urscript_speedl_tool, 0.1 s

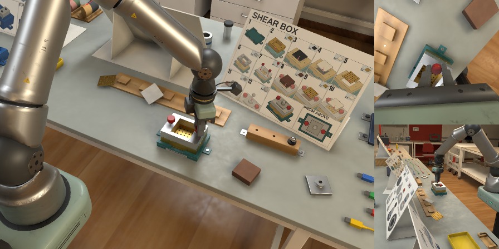R 68 714 665, 0 100 0, 20 0 -98, 23. Base. Camera 802, 3 73 69, 100 -5 0

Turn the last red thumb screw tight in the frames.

speedl(in_tool([0.000, 0.000, 0.000, 0.00, 0.00, 0.00]), a=5)
rq_move(254)
set_base([0.000, 0.000, 0.00])
